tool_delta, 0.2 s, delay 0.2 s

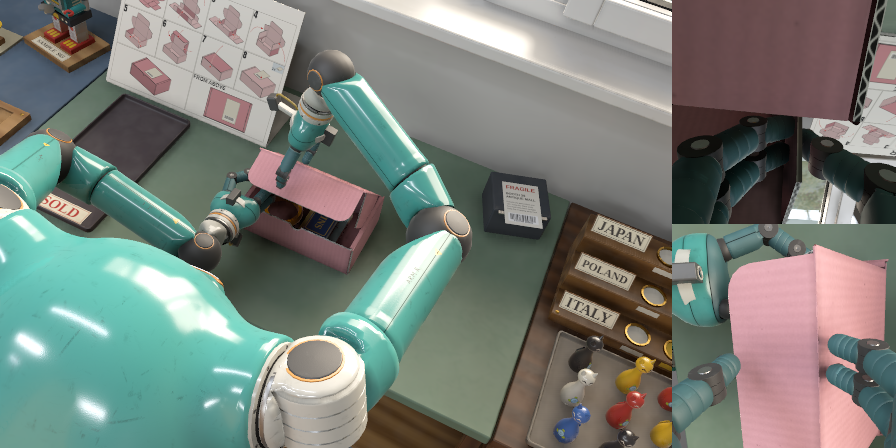R 26 900 865, -19 98 8, 42 1 91, 60, tips 0 -39 145, 12 38 146, -12 37 146. L -28 987 922, 39 11 91, -92 6 39, 0, tips 0 14 144, 12 0 142, -12 -2 146. Base. Camera 1861, 9 77 63, 99 -11 0

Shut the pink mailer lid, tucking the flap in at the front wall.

R511506516500500500501t500500500i500500500m500500500 L500500501t500484493i500513492m500514492
